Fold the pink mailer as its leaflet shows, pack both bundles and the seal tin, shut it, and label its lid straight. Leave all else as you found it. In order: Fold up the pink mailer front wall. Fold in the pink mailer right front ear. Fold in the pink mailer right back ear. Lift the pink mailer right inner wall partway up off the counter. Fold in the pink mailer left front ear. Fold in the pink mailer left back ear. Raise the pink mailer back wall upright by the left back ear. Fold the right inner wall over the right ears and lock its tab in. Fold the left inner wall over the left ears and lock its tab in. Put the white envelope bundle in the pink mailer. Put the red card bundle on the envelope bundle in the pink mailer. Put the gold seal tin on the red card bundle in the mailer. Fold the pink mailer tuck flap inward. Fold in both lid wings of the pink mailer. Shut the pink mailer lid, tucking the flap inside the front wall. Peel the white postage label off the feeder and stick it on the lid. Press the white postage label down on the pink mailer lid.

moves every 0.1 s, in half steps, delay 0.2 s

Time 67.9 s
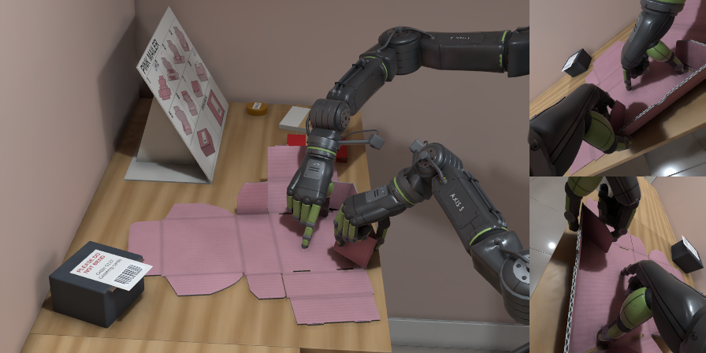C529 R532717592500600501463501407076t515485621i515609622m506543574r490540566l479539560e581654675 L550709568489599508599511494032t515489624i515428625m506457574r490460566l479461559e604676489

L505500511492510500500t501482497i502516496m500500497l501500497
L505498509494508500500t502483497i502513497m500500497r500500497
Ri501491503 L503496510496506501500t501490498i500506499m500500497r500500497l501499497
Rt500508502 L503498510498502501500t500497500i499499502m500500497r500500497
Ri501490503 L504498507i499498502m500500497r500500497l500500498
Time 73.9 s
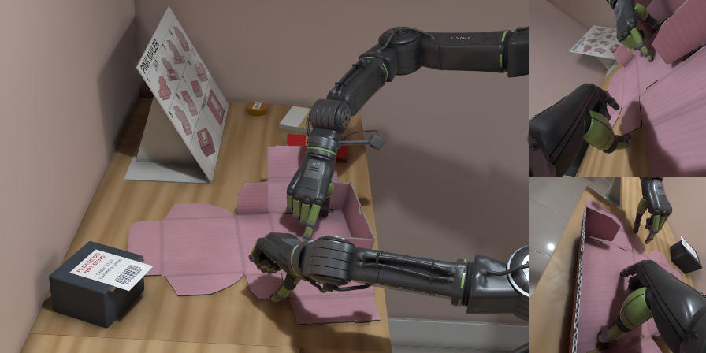C529 R532717592499600500463499407075t515484621i515605624m506543574r490540566l479539560e581654676 L510713541463590523526534410032t515486624i515421626m506457574r490460566l479461560e604672487

L500508500
L500510500
Rt499510503 L500498500
hold
hold
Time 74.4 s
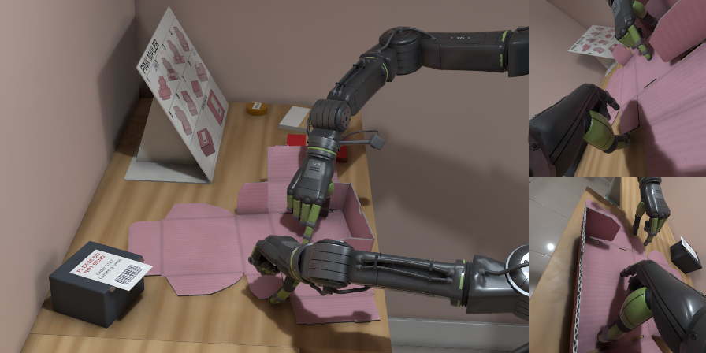C529 R532717592499600500463499407075t514484621i515605624m506543574r490540566l479539560e581654676 L510714541463590523526534410031t515485624i515421626m506457574r490460566l479461560e603673488

Rt499510502i501487503
Rt499509502
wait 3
L499500504
L500500508
L499498511
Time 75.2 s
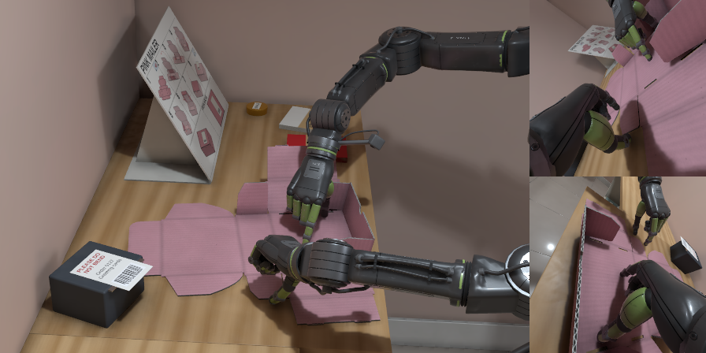C529 R532717592499600500463499407075t515484621i515605624m506543574r490540566l479539560e581654676 L510714541463590523526534410032t515486624i515421626m506457574r490460566l479461560e603672488

L499498511
L498500513
L498500513
L500500513
Rt498509502 L500500513
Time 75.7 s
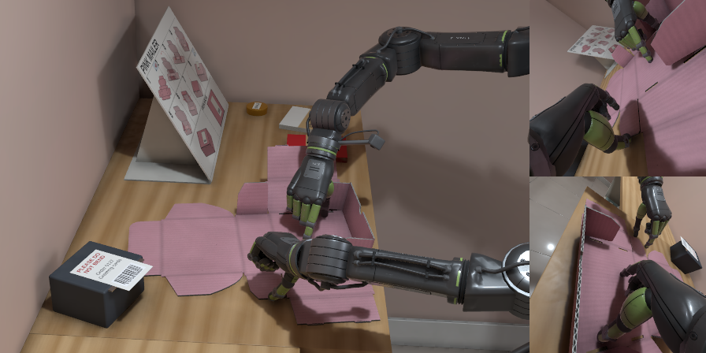C529 R532717592499600500463499407075t515484621i515605624m506543574r490540566l479539560e581654676 L510714544463590523526534410032t515486624i515421626m506457574r490460566l479461560e603673489

L500500513
L498500515
L500500500500500500500t502497501
Lt502494501
hold
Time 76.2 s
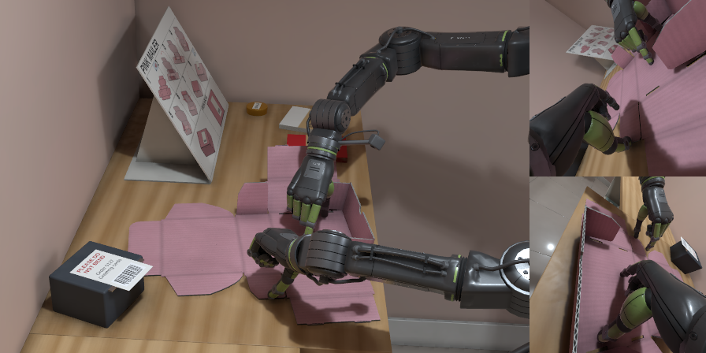C529 R532717592499600500463499407075t514484621i515605624m506543574r490540566l479539560e581654676 L510714546463590523526534410037t514490624i515421626m506457574r490460566l479461560e602673490

Lt502496500
hold
Lt502496499
hold
L500502506t502495499
Rt499509502 L499500511
L499496511
L499488511
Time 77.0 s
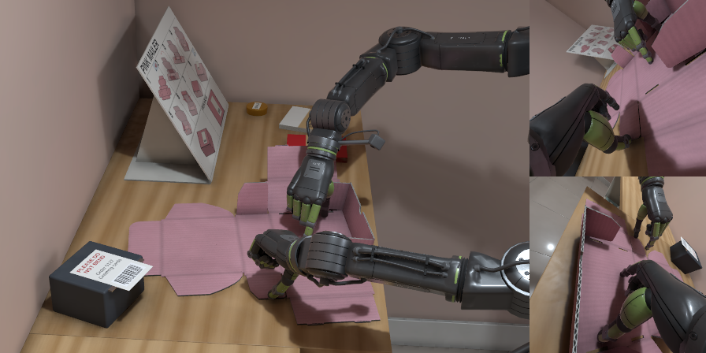C529 R532717592499600500463499407075t514484621i515605624m506543574r490540566l479539560e581654676 L510714545463590523526534410033t514487624i515421626m506457574r490460566l479461560e602673489

L499474511t503493500
L499460511t504491500
L499452517t504490500
L499450525t504490500
L501474516t504489500
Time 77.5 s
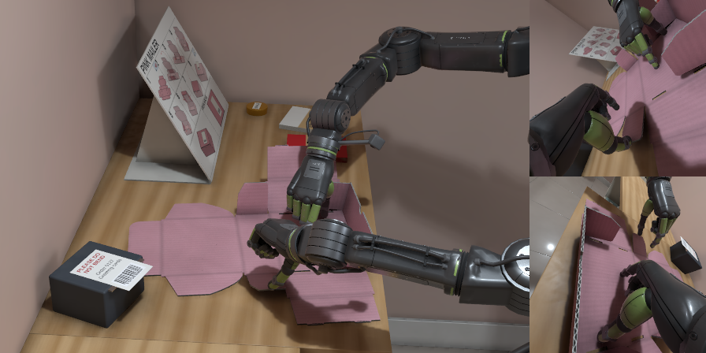C529 R532717591499600500463499407075t515484621i515605624m506543574r490540566l479539560e581654676 L510708547463590523526534410035t514489624i515421626m506457574r490460566l479461560e602671489

L501504498t504490499
L502518480
L503514470
L503524470
L503544474t499503501
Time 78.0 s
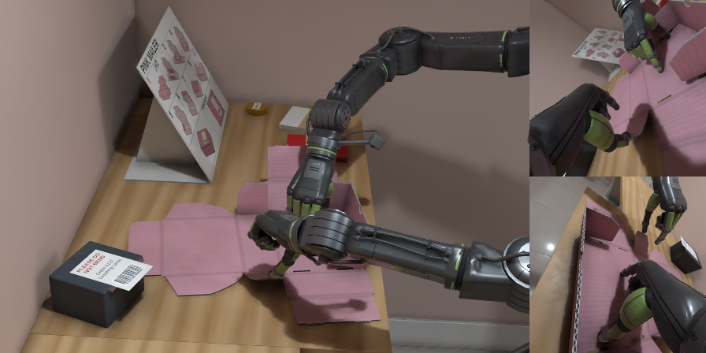C529 R532717592499600500463499407075t515484621i515605624m506543574r490540566l479539560e581654676 L510705546463590523526534409027t516481624i515421626m506457574r490460566l479461560e601669488

L502540485t498506501e506512500
Lt498506501
Lt498504500
L501498502
hold
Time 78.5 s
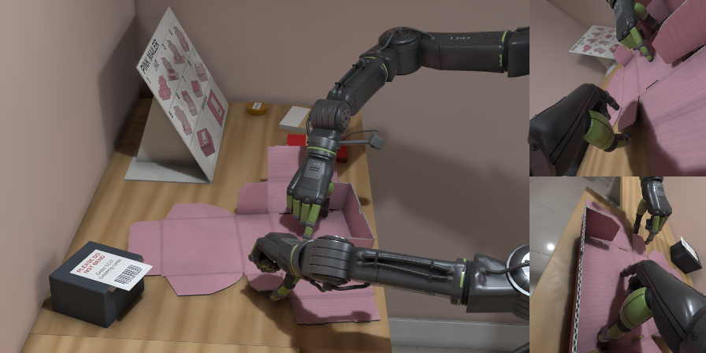C529 R532717592499600500463499407075t515484621i515605624m506543574r490540566l479539560e581654676 L510713541463590523526534410030t516484625i515421626m506457574r490460566l479461560e603672487

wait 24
L499502511502500501500
L498504520
L496504522502500499500
L498498520
L499484517502500501500
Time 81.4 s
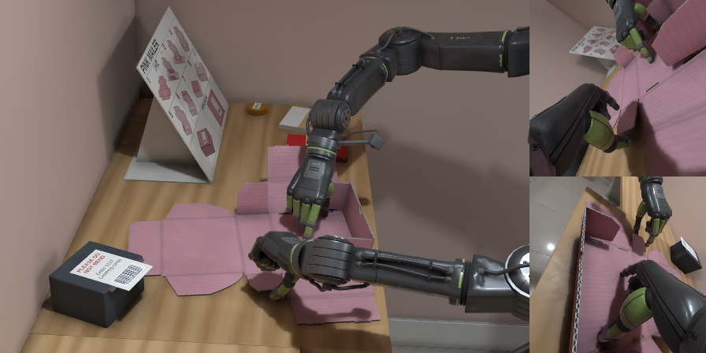C529 R532717592499600500463499407075t515484621i515605624m506543574r490540566l479539560e581654676 L510713543462589524526535410032t515486624i515421626m506457574r490460566l479461560e603673488

R506528506 L499468517
L497458524502500501500
L496456535
L494462544498500499500
L495472552491500497500
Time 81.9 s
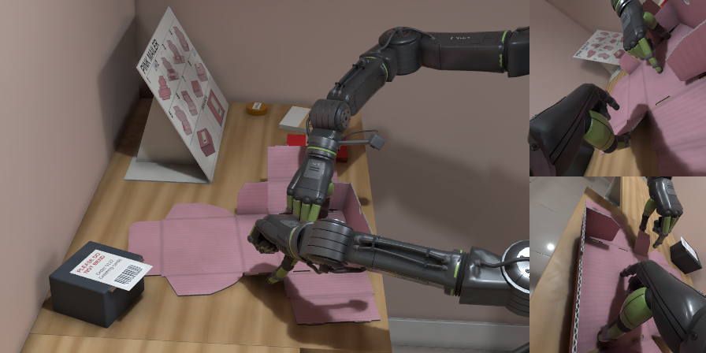C529 R532717592499600500463499407075t515484621i515605624m506543574r490540566l479539560e581654676 L510707549462589526526537411033t515487624i515421626m506457574r490460566l479461560e602671489

L494484556486498496500
L493496559486500496500t501498500e470472530
L492508557486500496500
L492516555486500496500t501498500
L494526548491500497500
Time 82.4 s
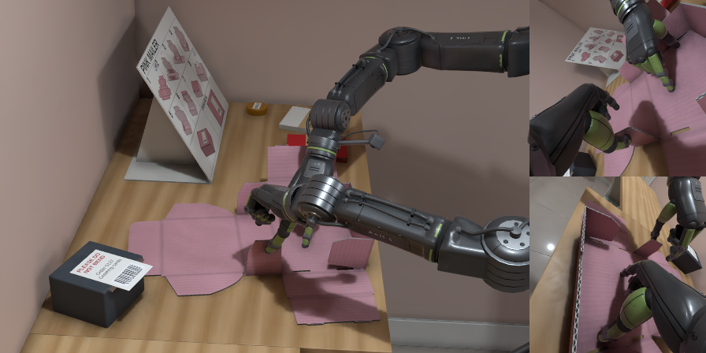C529 R532717592499600500463499407075t515484621i515605624m506543574r490540566l479539560e581654676 L508702563464592517527528408032t515486624i515421626m506457574r490460566l479461560e595665495

L496532541493500498500
L497538530
L497540524
L498530513
L500516506
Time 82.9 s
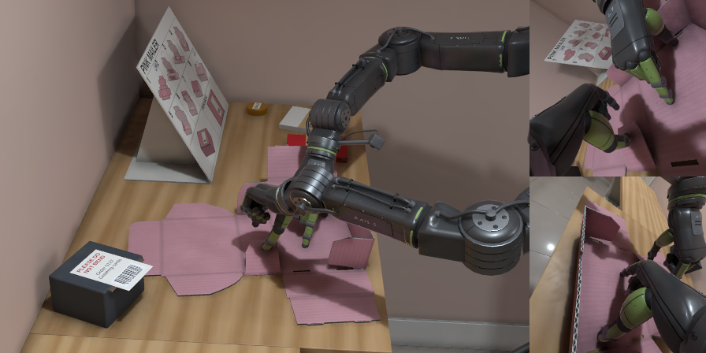C529 R532717592499600500463499407075t515484621i515605624m506543574r490540566l479539560e581654676 L507710574467594510527520406031t515485624i515421626m506457574r490460566l479461560e590665505

L501508502
L502504499
L501484489
L501460477502500501500
L504448459507500502500e512480459
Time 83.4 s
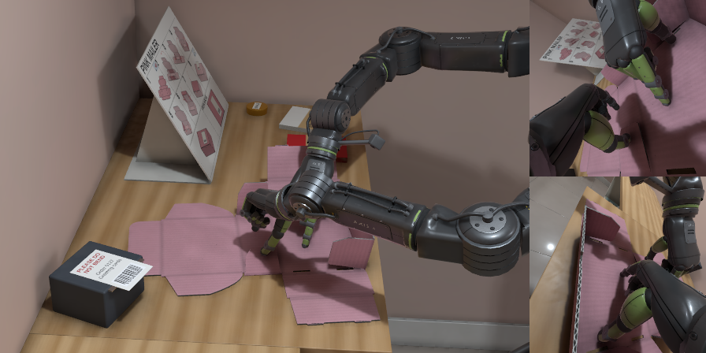C529 R532717592499600500463499407074t515484621i515605624m506543574r490540566l479539560e581654676 L507713575467594510527520406031t514485624i515421626m506457574r490460566l479461560e590667507

L509452447509500501500t501501500
R506526506 L513460446t500501500
L517468453502500501500
L516470457
L517474459
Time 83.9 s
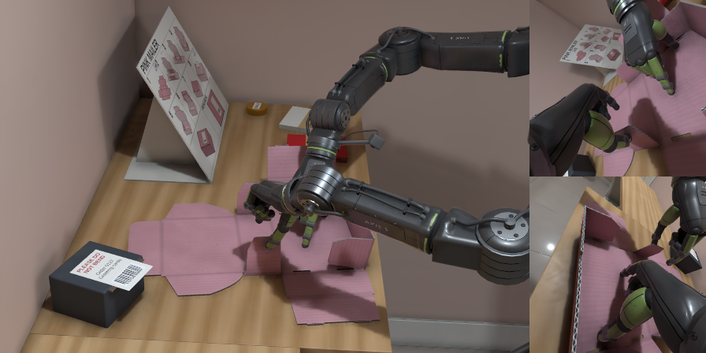C529 R532717592499600500463499407074t515484621i515605624m506543574r490540566l479539560e581654676 L509701563465593514527525407032t516485624i515421626m506457574r490460566l479461560e593663496

L509482476
hold
hold
L501500502
hold
